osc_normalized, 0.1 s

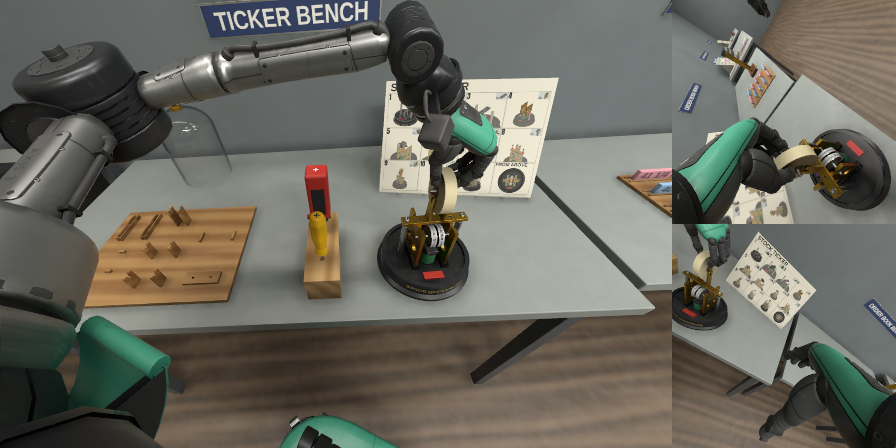R 417 -360 1098, 0 -1 -100, 94 35 0, 96, tips 15 -12 123, 21 106 124, 4 106 125, -13 107 122, -28 104 102. L 516 13 1031, 23 13 -96, -35 93 4, 14, tips 14 -31 125, 20 -61 125, 3 -60 125, -12 -59 122, -28 -57 109. Base. Head 24 38. Camera 139 35 1283, 62 32 -71, 40 -92 -6

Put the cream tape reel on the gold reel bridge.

[0.000, 0.000, 0.000, 0.000, 0.000, 0.000, -1.00, 0.000, 0.000, 0.000, 0.000, 0.000, 0.000, 0.000, 0.000, 0.000, 0.000, 0.000, 0.000, 0.000, 0.000, 0.000, 0.001, 0.001, -0.015, 0.000, 0.000, 0.000, 1.00, 0.000, 0.000, 0.000, 0.000, -0.006, 0.002, 0.000, 0.000, 0.000, 0.000, 0.000, 0.000, 0.000, 0.000, 0.000, 0.000, 0.000, 0.000, 0.000, 0.000]
